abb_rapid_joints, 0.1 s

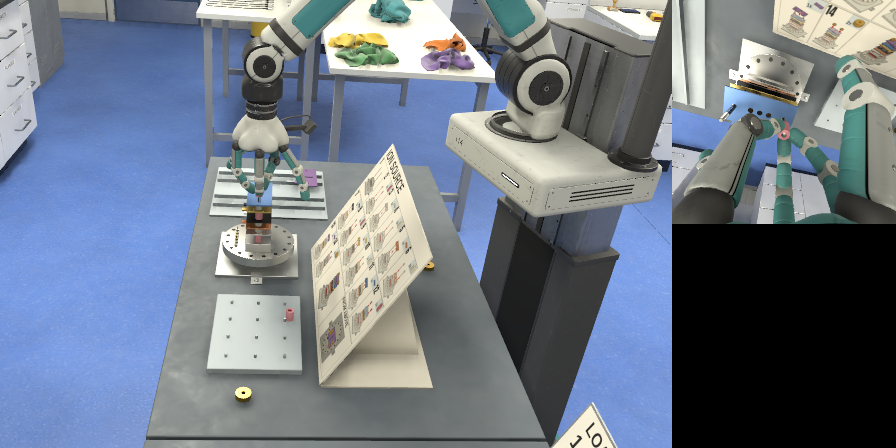R joints 12 31 105 0 44 -48, 574 -105 188, 0 0 -100, 81 59 0, 9, tips 0 -12 146, 89 -29 145, 8 10 146, -8 11 146, -100 -32 140. Torso joints 803. Base. Camera 911 1027 793, -35 -79 -50, -93 37 8
MoveAbsJ [11.6,30.7,105.2,0.0,44.0,-47.6], vmax, fine, tool0;
g_MoveTo 9.4;
Set_thumb [0.0,-12.4,146.3];
Set_index [89.1,-28.6,144.8];
Set_middle [8.0,9.7,146.3];
Set_ring [-7.7,10.7,145.9];
Set_little [-99.5,-31.9,140.4];
Set_torso [802.7];
Set_base [0.0,0.0,0.0];

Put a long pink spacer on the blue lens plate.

MoveAbsJ [11.7,31.8,105.3,0.1,42.8,-47.7], vmax, fine, tool0;
g_MoveTo 0.0;
Set_thumb [0.0,1.1,138.5];
Set_index [89.2,-28.5,144.7];
Set_middle [0.7,-0.3,139.7];
Set_ring [-2.2,1.7,140.2];
Set_little [-99.2,-32.1,140.5];
Set_base [0.0,-0.1,0.0];
